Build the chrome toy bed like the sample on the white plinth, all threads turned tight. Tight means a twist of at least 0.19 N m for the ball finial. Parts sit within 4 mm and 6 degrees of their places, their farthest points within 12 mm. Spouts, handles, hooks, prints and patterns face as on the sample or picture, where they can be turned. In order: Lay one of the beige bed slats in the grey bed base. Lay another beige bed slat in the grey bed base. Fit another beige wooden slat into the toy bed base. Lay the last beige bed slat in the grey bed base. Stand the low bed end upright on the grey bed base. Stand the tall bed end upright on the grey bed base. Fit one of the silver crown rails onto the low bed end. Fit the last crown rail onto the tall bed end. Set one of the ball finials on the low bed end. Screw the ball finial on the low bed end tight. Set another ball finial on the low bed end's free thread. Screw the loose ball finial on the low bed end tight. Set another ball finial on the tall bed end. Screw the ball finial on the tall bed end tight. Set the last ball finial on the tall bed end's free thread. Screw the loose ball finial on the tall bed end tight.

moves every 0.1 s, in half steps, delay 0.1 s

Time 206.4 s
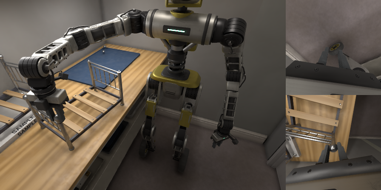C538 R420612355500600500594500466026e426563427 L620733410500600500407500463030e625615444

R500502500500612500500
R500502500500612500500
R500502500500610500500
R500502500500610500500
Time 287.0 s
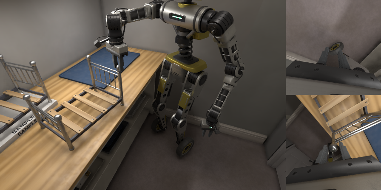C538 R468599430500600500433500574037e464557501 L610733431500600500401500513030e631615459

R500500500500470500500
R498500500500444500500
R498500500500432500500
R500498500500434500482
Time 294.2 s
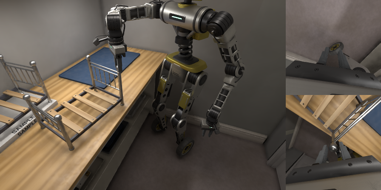C538 R468600430500600501445500584037e463553501 L610733431500600500401500513030e632615459

R500498500500394500500
R500500500500398500481
R500500500500434500500
R498500500500482500500
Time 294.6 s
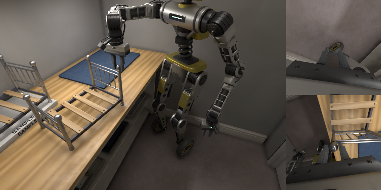C538 R468599430500600500405500531026e463552501 L610733431500600500401500513030e632615459

R500502500500540500500
R500502500500586500500
R500502500500608500500
R500502500500612500490e500510500
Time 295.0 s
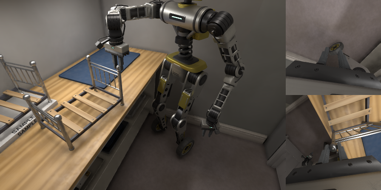C538 R468599430500600500433500574026e463552501 L610733431500600500401500513030e632615459

R500502500500610500500
R500502500500610500500
R500502500500610500500
R500502500500610500500
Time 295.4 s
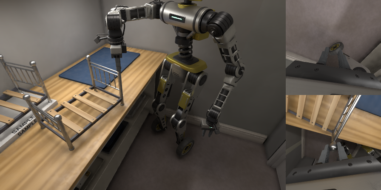C538 R468600430500600500510500600025e463554501 L610733431500600500401500513030e632616459

R500502500500610500500
R500502500500610500500
R500502500500612500500
R500502500500612500500
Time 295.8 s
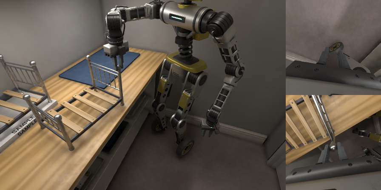C538 R468600430500600500580500560025e463554501 L610733431500600500401500513030e632616459

R500502500500610500500e502514500
R500502500500610500500
R500502500500610500500
R500502500500610500500
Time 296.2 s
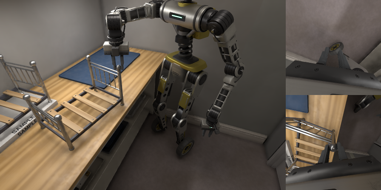C538 R468600430500600500598500481025e463556501 L610733431500600500401500513030e631615459

R500502500500612500500
R500502500500612500500
R500502500500610500500
R500502500500610500500
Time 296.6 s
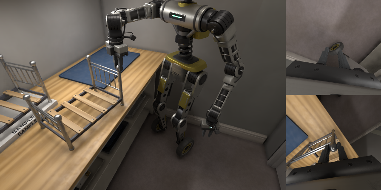C538 R468600430500600500552500414025e464557501 L610733431500600500401500513030e631615459

R500502500500610500500
R500502500500610500500
R500502500500610500500
R498502500500612500500
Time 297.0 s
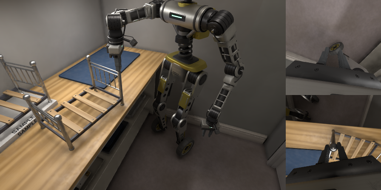C538 R468600430500600500472500404025e464558501 L610733431500600500401500513030e631615459

R498502500500612500500
R500502500500602500500
R500502500500564500500
hold
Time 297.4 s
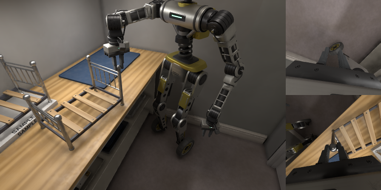C538 R468600430500600500417500444025e464559500 L610733431500600500401500513030e631615459

R500502500500504500500
hold
hold
R500502500500454500511
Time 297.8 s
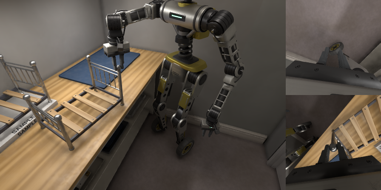C538 R468600430500600500416500446025e464559500 L610733431500600500401500513030e631615459

R500502500500408500500
R498500500500390500500
R500498500500390500500
R500500500498390500500
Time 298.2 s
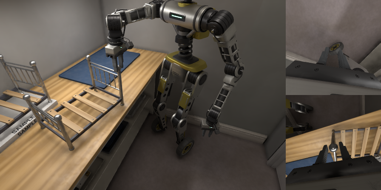C538 R468600430500600500476500403036e464558501 L610733431500600500401500513030e631615459

R500500500498390500500
R500500500500390500500
R500500498500390500500
R500498498500390500500
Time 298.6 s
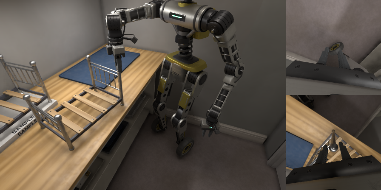C538 R468600430500600500555499417036e463556501 L610733431500600500401500513030e631615459

R500498500500390500500
R500500500500390500500
R500500500500390500500e500500502
R500500500500390500500
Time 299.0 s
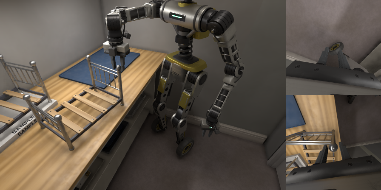C538 R468600430501600500599499485036e463555501 L610733431500600500401500513030e631615459

R500500500500390500500
R500500500500390500500
R500500500500390500500
R500500500500390500500
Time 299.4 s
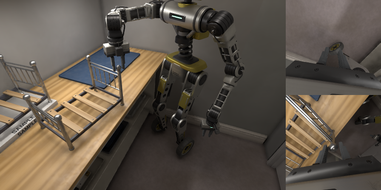C538 R468600430500600501578499563036e463554501 L610733431500600500401500513030e631615459

R500500500500390500500
R500500500500390500500
R500500500500390500500
R500500500500390500500
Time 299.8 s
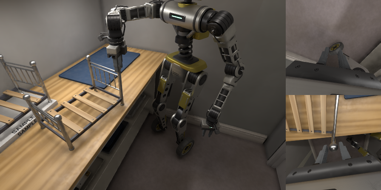C538 R468600430500600501506499600036e463553501 L610733431500600500401500513030e631615459

R500500500500390500500
R500498500500390500500
R500498500500390500500
R500500500500390500500
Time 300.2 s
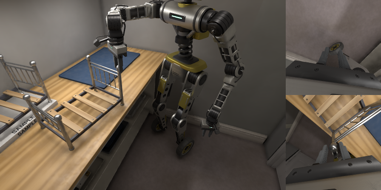C538 R468600430500600500430500572036e463552501 L610733431500600500401500513030e631615459

R500500500500396500482
R500500500500434500500
R500500500500482500500
R500502500500540500500
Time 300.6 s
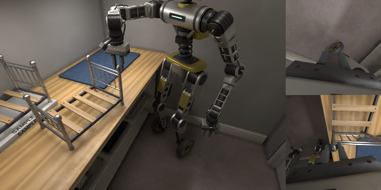C538 R468600430500600500405500531026e463552501 L610733431500600500401500513030e631615459

R500502500500586500500e502510498
R500504500500608500500
R500504500500612500490
R500504500500610500500
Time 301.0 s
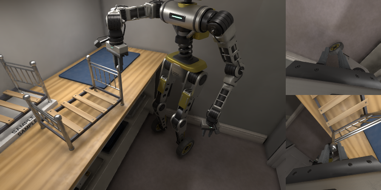C538 R468600430500600500450500586026e463553501 L610733431500600500401500513030e631615459

R500504500500610498500
R500504500500612498500
R500504500500612500500
R500504500500610500500
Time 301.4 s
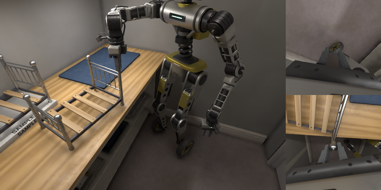C538 R468600430500600501530499595026e463554501 L610733431500600500401500513030e631615459

R500504500500610500500
R500504500500610500500
R500504500498612500500
R500504500498612500500
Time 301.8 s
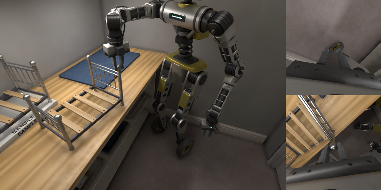C538 R468600430500600500591500542026e463554501 L610733431500600500401500513030e631615459

R500504500500610500500
R500504498500610500500
R500504498500612500500e502514500
R500504500498612500500
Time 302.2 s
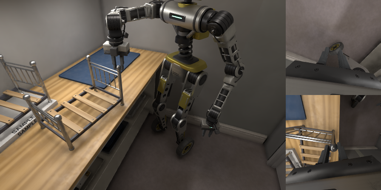C538 R468600430500600500592500461026e463556501 L610733431500600500401500513030e631615459

R500504500498610500500
R498504500500610500500
R498504498500612500500
R498504500500612500500
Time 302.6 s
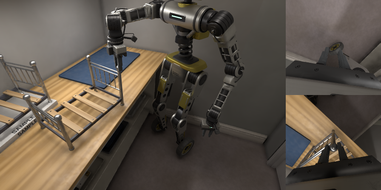C538 R468600430500600500533500406026e464557501 L610733431500600500401500513030e631615459

R500504500500610500500
R498504500500610500500
R498504500500612500500
R500504500500612500500
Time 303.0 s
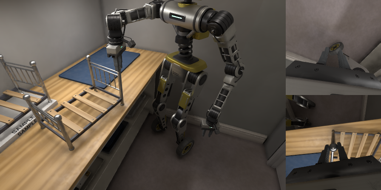C538 R468600430500600500452500412026e464558500 L610733431500600500401500513030e631615459

R500504500500604500500
R500504500500564500500
R500504500500522500500
hold
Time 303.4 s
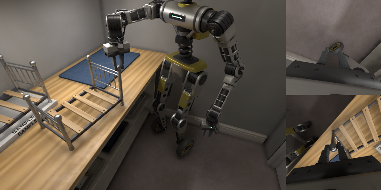C538 R468600430500600500416500446026e464559500 L610733431500600500401500513030e631615459

hold
R500500500
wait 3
R500502500500454500511
R500502500500408500500
R498502500500392500500
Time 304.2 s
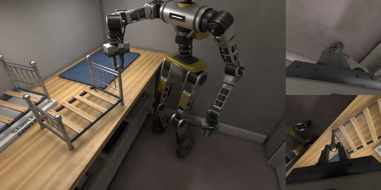C538 R469600430500600500431500427037e464558501 L610733431500600500401500513030e631615459

R498500500500390500500
R500500500500388500500
R500500500500390500500
R500500500500390500500
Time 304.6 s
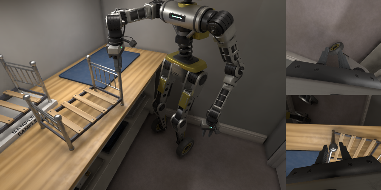C538 R468600430500600500507500400037e464557501 L610733431500600500401500513030e631615459

R500500500498390500500
R500500500498390500500
R500500500500390502500
R500500500500390502500
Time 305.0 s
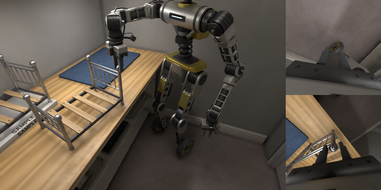C538 R468600430500600499578499438037e463555501 L610733431500600500401500513030e631615459

R502500500500388500500
R500500500500388500500
R500500500500390500500
R500498500500390500500
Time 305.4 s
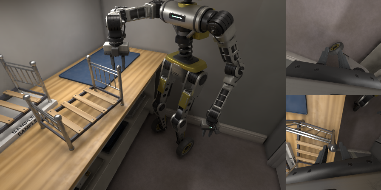C538 R468600430500600500599500517037e463554501 L610733431500600500401500513030e631615459

R500498500500390500500
R500500500500390500500
R500502500500390500500
R500500500500390500500
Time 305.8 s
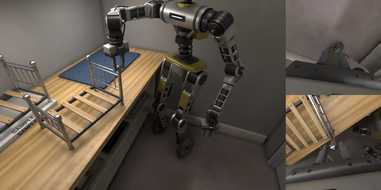C538 R468600430500600500554500584037e463553501 L610733431500600500401500513030e631615459

R500500500500390500500
R500500500500390500500
R500500500500388500500
R500498500500388500500
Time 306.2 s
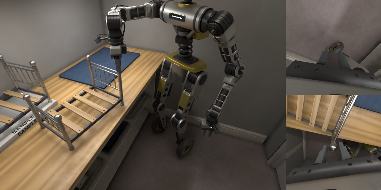C538 R468600430500600500474500597037e463553501 L610733431500600500401500513030e631615459

R500500500500390500500
R500500500500390502500
R500500500500398502500
R498500500500436500500
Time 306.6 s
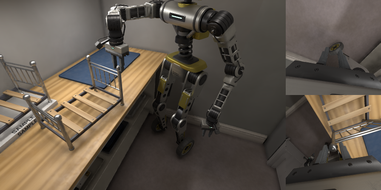C538 R468600430499600500411499546037e463552501 L610733431500600500401500513030e631615459

hold
R500500500500496500500
R502500500500500500481
hold
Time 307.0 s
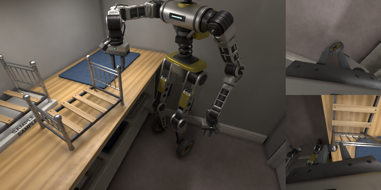C538 R468600430500600500404500528037e463552501 L610733431500600500401500513030e631615459

hold
hold
R500500500500508500500
R500502500500546500500
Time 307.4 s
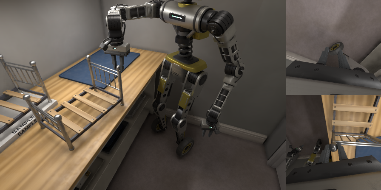C538 R468600430500600500404500529025e463552501 L610733431500600500401500513030e631615459

R500502500500588500490
R500502500500606500500e502510498
R500502500500610500500
R500502500500610500500
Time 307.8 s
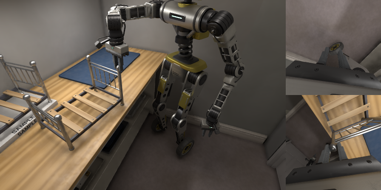C538 R468600430500600500441500580025e463553501 L610733431500600500401500513030e631615459

R500502500500610500500
R500502500500612500500
R500502500500612500500
R500502500500610500500
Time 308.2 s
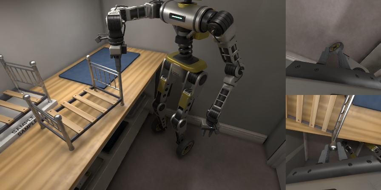C538 R468600430500600500520500598025e463554501 L610733431500600500401500513030e631615459

R500502500500610500500
R500502500500610500500
R500502500500610500500
R500502500498610500500
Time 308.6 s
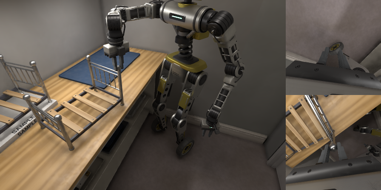C538 R468600430500600500586500551025e463554501 L610733431500600500401500513030e631615459

R500502500498612500500
R500502500500612500500
R498502498500610500500e502510498
R500502500500610500500
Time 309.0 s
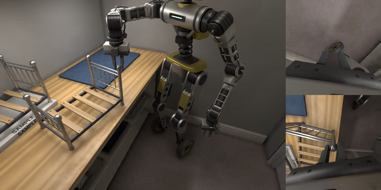C538 R468600430500600500596500470025e463555501 L610733431500600500401500513030e631615459

R500502500500610500500
R500502500500610500500
R500502500500612500500
R500502500500612500500
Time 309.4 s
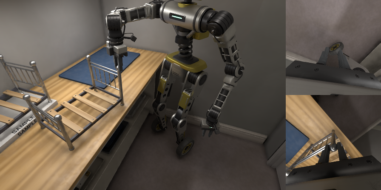C538 R468600430500600500542500409025e463556501 L610733431500600500401500513030e631615459

R500502500500610500500
R500502500500610500500
R500502500500610500500
R500502500500610500500e505516495
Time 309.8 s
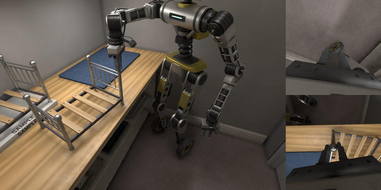C538 R468600430500600500461500408025e463557501 L610733431500600500401500513030e631615459

R500502500500604500500
R500502500500566500500
R500500500500484500500 L500500500
hold
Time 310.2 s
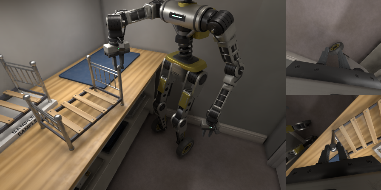C538 R468600430500600500419500441025e464559501 L610733431500600500401500513030e631615459

hold
hold
hold
R500500500500504500500
R500500500500512500500
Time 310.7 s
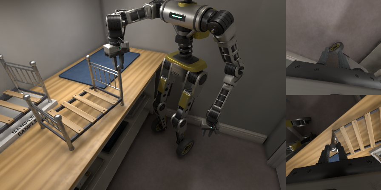C538 R468600430500600500426500433025e464559501 L610733431500600500401500513030e631615459

R500500500500516500500
R500500500500518500500
hold
hold
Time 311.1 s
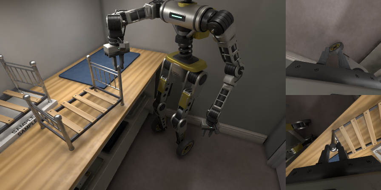C538 R468600430499600500421499438025e464559501 L610733431500600500401500513030e631615459

R500500500500506500515
hold
hold
hold
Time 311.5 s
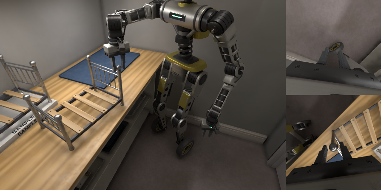C538 R468600430499600499420499440040e464559501 L610733431500600500401500513030e631615459

R500496500
R502472502
R503444506
R512422528e483444520 Le500500498
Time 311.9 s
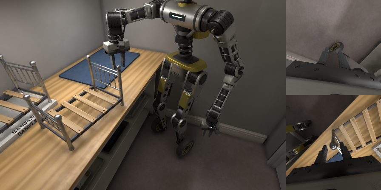C538 R469594430499600499420499441040e464556501 L610733431500600500401500513030e631615459

R522416549e472420541
R523428552e476422545
R521448541e488436533
R511474522e496462518
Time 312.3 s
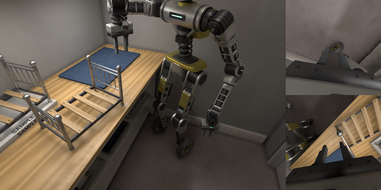C538 R473579440499600499420499440040e459541509 L610733431500600500401500513030e631615458

R503492506
hold
R500500500
hold
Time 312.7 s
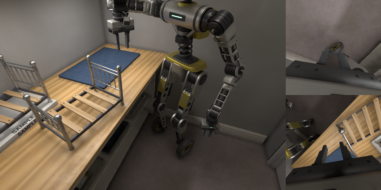C538 R474578441499600500420499441040e459539510 L610733431500600500401500513030e631615459

hold
hold
hold
hold
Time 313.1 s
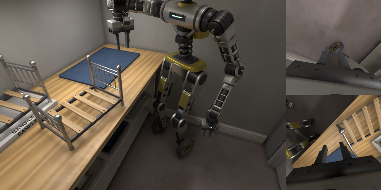C538 R474577441499600500420499441040e459539510 L610733431500600500401500513030e631615458

hold
hold
hold
hold
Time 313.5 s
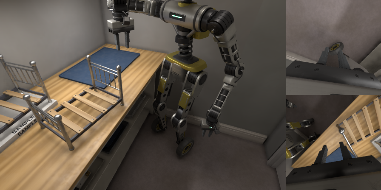C538 R474577441499600500420499441040e459539510 L610733431500600500401500513030e631615458

done
